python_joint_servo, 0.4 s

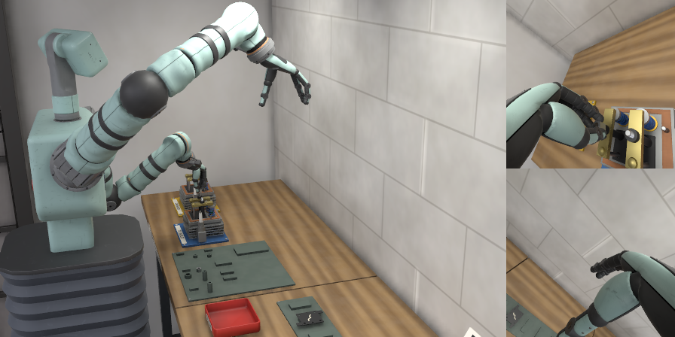R joints 130 79 -96 89 -106 95 -172, 485 -283 1465, 0 0 -100, 100 0 0, 81, tips 13 -10 103, 18 89 104, 3 90 105. L joints 6 23 5 127 49 -139 99, 376 377 1042, 0 -1 -100, -66 -75 1, 5, tips 13 -30 105, 21 -47 106, 4 -48 105. Torso joints 405. Base. Camera 85 -1639 1756, 22 93 -30, 97 -24 -3
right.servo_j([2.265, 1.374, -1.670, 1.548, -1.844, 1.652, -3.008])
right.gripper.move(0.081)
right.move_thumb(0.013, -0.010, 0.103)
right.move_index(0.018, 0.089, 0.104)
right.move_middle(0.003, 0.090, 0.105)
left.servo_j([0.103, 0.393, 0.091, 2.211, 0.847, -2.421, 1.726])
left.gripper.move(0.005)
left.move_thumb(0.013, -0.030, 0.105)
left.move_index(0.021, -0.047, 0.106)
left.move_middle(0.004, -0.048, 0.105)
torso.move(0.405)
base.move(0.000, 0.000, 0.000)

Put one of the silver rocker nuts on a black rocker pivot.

left.servo_j([0.100, 0.408, 0.104, 2.182, 0.820, -2.391, 1.731])
left.gripper.move(0.000)
left.move_thumb(0.014, -0.042, 0.101)
left.move_index(0.018, -0.039, 0.103)
left.move_middle(0.005, -0.041, 0.102)
